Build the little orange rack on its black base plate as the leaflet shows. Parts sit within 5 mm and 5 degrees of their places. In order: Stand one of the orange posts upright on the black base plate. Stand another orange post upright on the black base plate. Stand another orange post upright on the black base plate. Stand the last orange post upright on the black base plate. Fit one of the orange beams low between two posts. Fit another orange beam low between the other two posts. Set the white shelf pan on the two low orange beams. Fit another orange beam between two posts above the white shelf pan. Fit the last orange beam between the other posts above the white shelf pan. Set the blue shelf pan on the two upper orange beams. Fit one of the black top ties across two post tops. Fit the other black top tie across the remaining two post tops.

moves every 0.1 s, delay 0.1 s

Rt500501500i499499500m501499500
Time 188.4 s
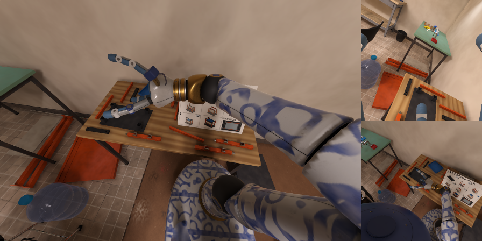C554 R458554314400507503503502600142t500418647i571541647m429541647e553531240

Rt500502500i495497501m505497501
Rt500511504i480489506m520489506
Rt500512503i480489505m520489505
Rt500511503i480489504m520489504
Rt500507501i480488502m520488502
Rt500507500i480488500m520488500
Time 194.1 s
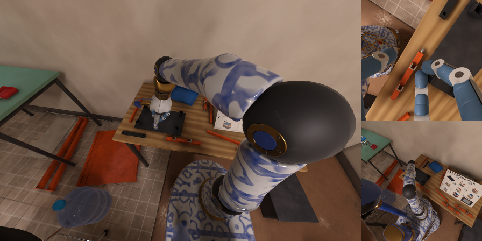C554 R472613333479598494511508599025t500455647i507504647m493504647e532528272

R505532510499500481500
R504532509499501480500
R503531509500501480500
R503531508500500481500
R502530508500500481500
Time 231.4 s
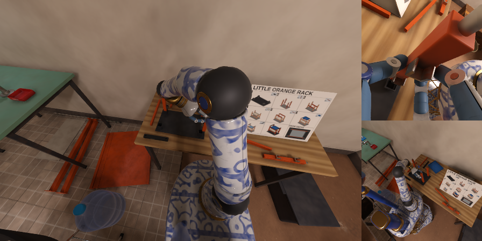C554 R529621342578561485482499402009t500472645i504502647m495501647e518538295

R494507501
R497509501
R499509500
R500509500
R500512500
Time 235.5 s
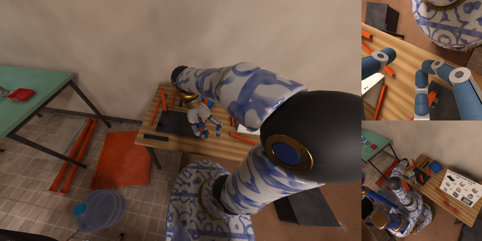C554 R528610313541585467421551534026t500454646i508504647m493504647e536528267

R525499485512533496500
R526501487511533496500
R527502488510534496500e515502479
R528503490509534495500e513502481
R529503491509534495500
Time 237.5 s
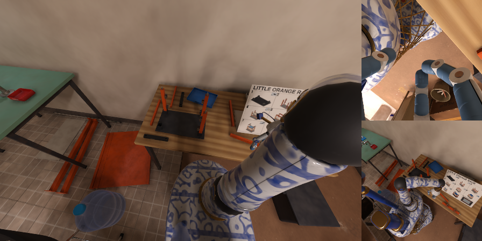C554 R590625305478595477597523498026t500454646i508504647m493504647e546528272

R531514508496534501500
R531515510496534502500e522520547
R530516511495533502500
R529516511494533503500
R529516512493533505500
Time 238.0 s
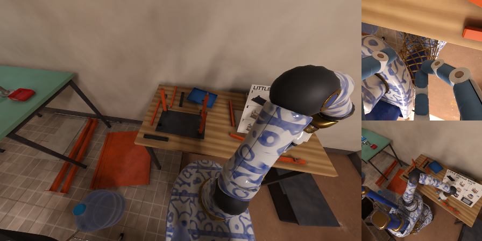C554 R605632310464593487580523444026t500454646i508504647m493504647e557538297

R528516512493532506500
R526516513492532506500
R523515512491531507500
R521515512490531508500
R518514511490529509500
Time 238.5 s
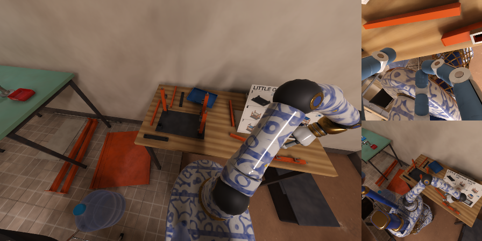C554 R620641318449586500525514404026t500454646i508504647m493504647e576555311

R514512509491527509500
R509509506493521508500
R505506504494515505500
R502502502497508503500
hold
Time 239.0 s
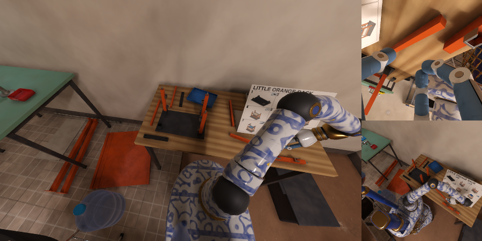C554 R625646322439579509485500401026t500454646i508504647m493504647e587567313

hold
hold
B499498500
R500500500 B497493500
B493486500
B490478500
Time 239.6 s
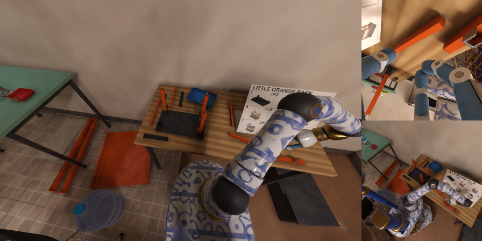C554 R626646322439579510484500401026t500454646i508504647m493504647e588568313

B487472500
B484467500
B482462500
B481460500
B481459500
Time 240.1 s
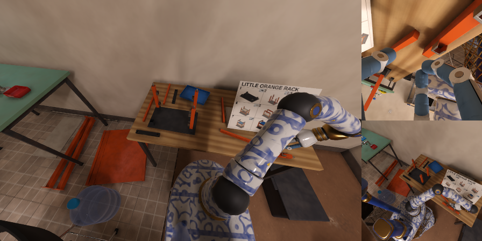C554 R626646322439579510484500401026t500454646i508504647m493504647e588568313

B481459500
B482461500
B483464500
B486469501
B489475501
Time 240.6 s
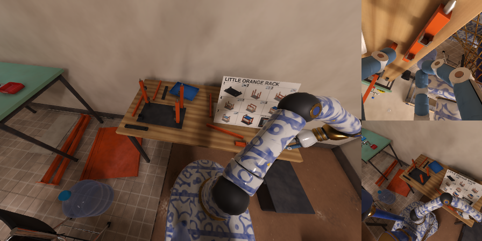C554 R626646322439579510484500401026t500454646i508504647m493504647e588568313

B491481500
B494489499
hold
hold
hold
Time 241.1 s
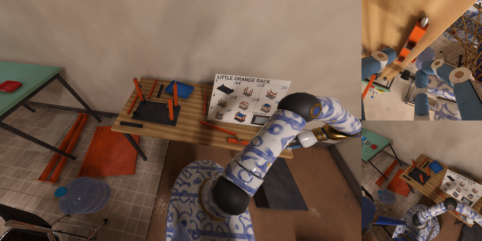C554 R626646322439579510484500401026t500454646i508504647m493504647e588568313

hold
hold
R493509502
R486519503
R482525504
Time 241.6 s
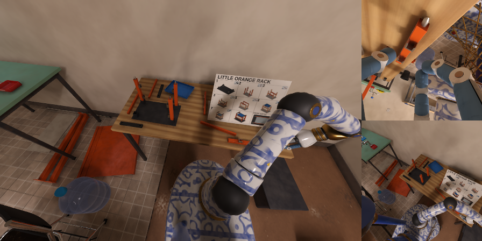C554 R624648322439579510484500401026t500454646i508504647m493504647e587568314

R481526504500499500500
R482523504
R485518503
R488515502
R489513502
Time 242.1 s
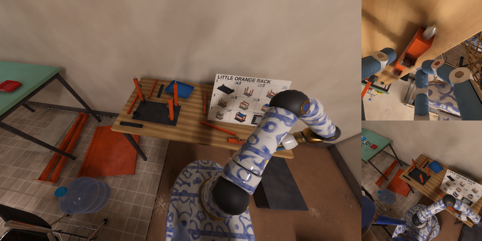C554 R615660324439578509485500401026t500454646i508504647m493504647e584569318

R493510505
R497506506
R499503504
hold
hold
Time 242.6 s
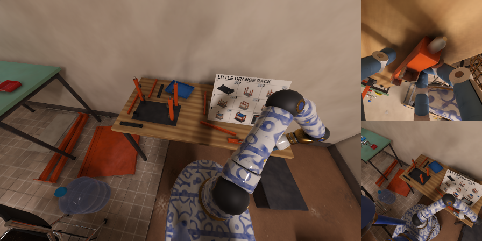C554 R612665326439578509485500401026t500454646i508504647m493504647e583570320

hold
R500500500t500505500i496498499m504498499
hold
hold
Rt500504500m503499499
Rt500504500
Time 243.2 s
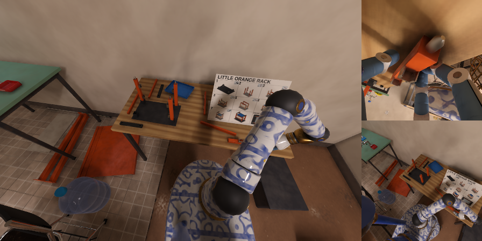C554 R612665326439579509485500401021t500459646i507503647m494503647e583570320

Rt500504500
Rt500504500
Rt500504500m503499499
Rt500504500
Rt500504500
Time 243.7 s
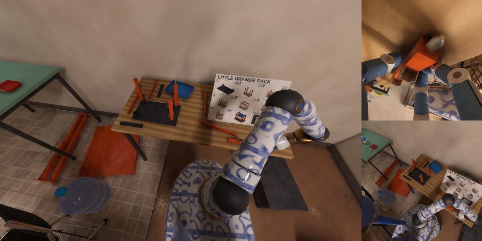C554 R612665326439579509485500401017t500465646i507503647m494503647e583570320

Rt500504500
Rt500505500
Rt500501500
Rt500511496i483491489m517491489
Rt500522490i471484476m529484475
Rt500530485i464480464m536480464
R500498500i465482465
R500488500i465482465
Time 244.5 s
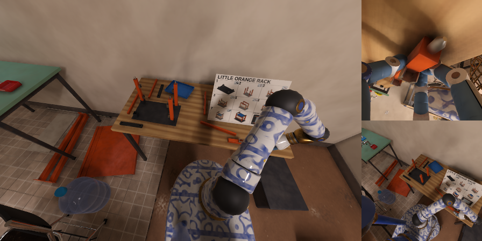C554 R612665326439579509485500401010t500471645i505501646m496501646e583570320

R499476500
R495469501
R487468502501499500500
R472473504502496499500e471474496
R458480505504492498500e462471495
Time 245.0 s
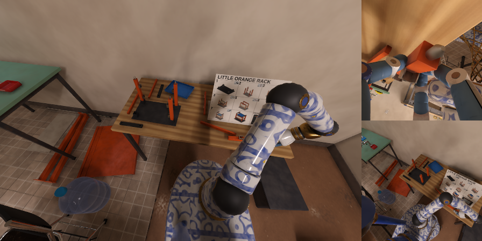C554 R608652327440579510486501401009t500472645i505501646m496501646e577562317

R450483506507487497500e459468490
R448483506509483497500
R447484506510481497500
R448485506510480497500
R449485506510480497500
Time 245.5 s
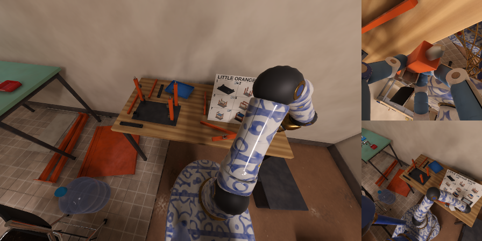C554 R581643329443582505514516402009t500472645i505501646m496501646e556545309

R449485506510480498500
R448485507510480499500
R448485507511480499500
R449486507511480499500
R449486507511480500500
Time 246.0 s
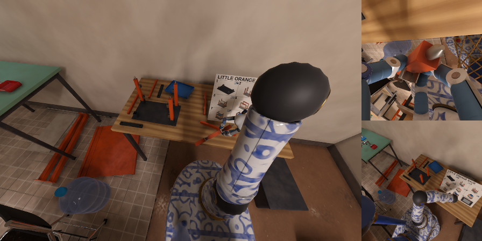C554 R553636332446584501549532419009t500472645i505501646m496501646e543533290

R449486508512480501500
R449486509512480501500
R449486509512481501500
R449486510512481502500
R449486511513480502500
